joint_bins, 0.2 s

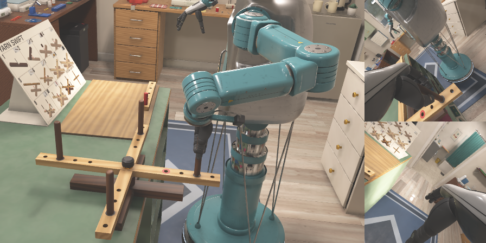R joints 44 124 -49 138 79 -33 38, 349 -419 1016, 0 0 -100, 100 0 0, 96, tips 15 -12 123, 21 106 124, 4 106 125. L joints 98 125 -97 98 123 -95 -111, 150 553 951, 0 2 -100, -13 99 2, 13, tips 15 -33 124, 24 -60 125, 6 -61 125. Torso joints 290. Base. Camera 75 1348 1436, 14 -88 -46, -98 -19 8

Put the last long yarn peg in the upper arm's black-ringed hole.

128 128 128 128 128 128 128 255 128 128 128 128 128 128 128 128 128 124 129 146 129 133 116 136 67 128 133 128 128 122 128 128 121 128 128 128 128 128
